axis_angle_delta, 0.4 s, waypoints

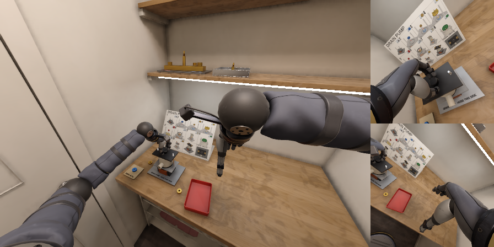R 440 35 383, 0 0 -100, 100 0 0, 96, tips 15 -12 123, 21 106 124, 4 106 125, -13 107 122, -28 104 102. L 605 353 172, 0 0 -100, -100 7 0, 30, tips 15 -24 125, 24 -69 125, 6 -69 126, -10 -40 66, -21 -39 60. Base. Camera 134 34 653, 81 33 -48, 38 -93 0

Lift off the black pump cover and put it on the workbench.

right position: 0.0 0.0 0.0; rotation: -0.12 -0.99 -0.01 0.1; thumb: 0.0 0.0 0.0
left position: 0.0 0.0 0.0; gripper: 0.6; thumb: 0.0 -0.7 0.0; index: 0.0 0.7 0.0; middle: 0.0 0.9 0.0; ring: 0.0 0.0 0.0; little: 0.1 0.0 -0.1
base: 0.0 0.0 0.0
